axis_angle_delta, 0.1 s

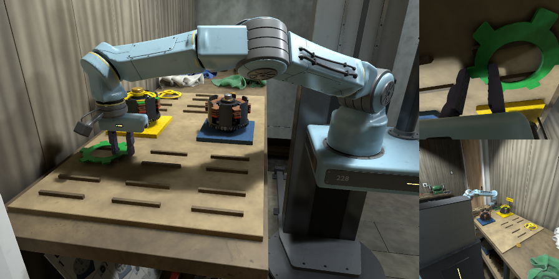R 324 -609 33, 0 0 -100, 0 -100 0, 29. Base. Camera 919 -283 343, -90 -15 -41, -17 99 0

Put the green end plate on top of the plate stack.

position: 0.0 0.0 0.3; rotation: 0.01 -0.01 1.00 0.3; gripper: 0.0
base: 0.0 0.0 0.0
